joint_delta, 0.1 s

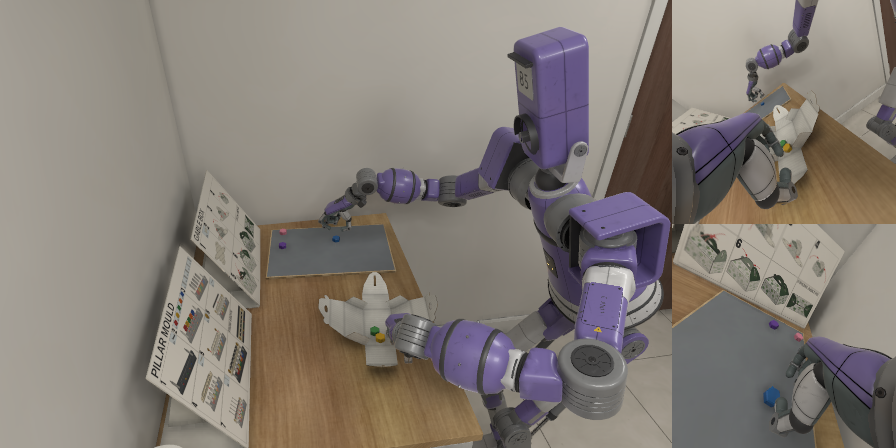R joints 42 49 1 88 37 -68 18, 535 -482 49, 0 0 -100, 94 -33 0, 20, tips 17 22 107, 17 71 108, 6 44 74, -10 40 66. L joints 104 59 -89 102 122 -55 -65, 457 140 117, -1 -14 -99, 4 99 -14, 10, tips 18 -29 106, 18 -65 108, 6 -43 74, -10 -40 66. Torso joints 407. Base. Camera 690 869 948, -10 -84 -54, -99 13 -3

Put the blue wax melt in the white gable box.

R496497499497496507500499i500499500m500500500r500501499 L500500500500500500500501t500500500i500500500m500500500r500500500 B500500500
